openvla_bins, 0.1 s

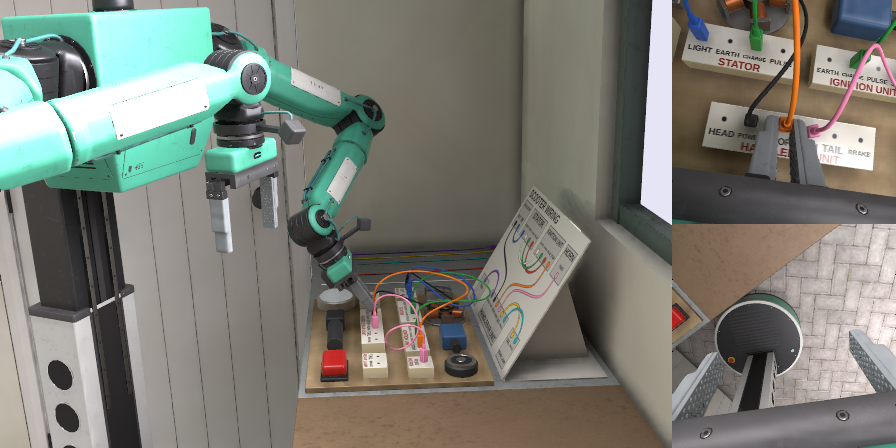R -121 9 1070, 5 96 28, -43 27 -86, 110. L 71 164 1621, 60 77 21, -1 28 -96, 11. Base. Camera 671, -5 -96 -27

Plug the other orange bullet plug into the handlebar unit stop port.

128 128 128 128 128 128 255 128 130 128 128 128 128 0 128 128 128
